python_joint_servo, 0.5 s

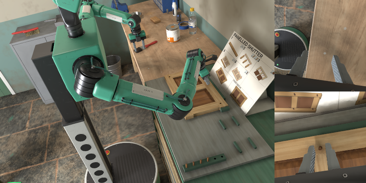R joints 59 15 -71 81 42 -85 60, 683 -19 953, 33 0 -94, 1 -100 0, 22. L joints 86 90 -102 131 -101 78 -47, 376 423 1028, 0 0 -100, 100 1 0, 50. Torso joints 765. Base. Camera 216 -1058 1870, 4 77 -64, 96 -19 -18
right.servo_j([1.034, 0.254, -1.233, 1.416, 0.730, -1.484, 1.042])
right.gripper.move(0.022)
left.servo_j([1.495, 1.566, -1.776, 2.287, -1.766, 1.356, -0.822])
left.gripper.move(0.050)
torso.move(0.765)
base.move(0.000, 0.000, 0.000)

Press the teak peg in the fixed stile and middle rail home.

right.servo_j([1.019, 0.245, -1.240, 1.390, 0.717, -1.460, 1.036])
left.servo_j([1.495, 1.566, -1.777, 2.288, -1.767, 1.355, -0.822])
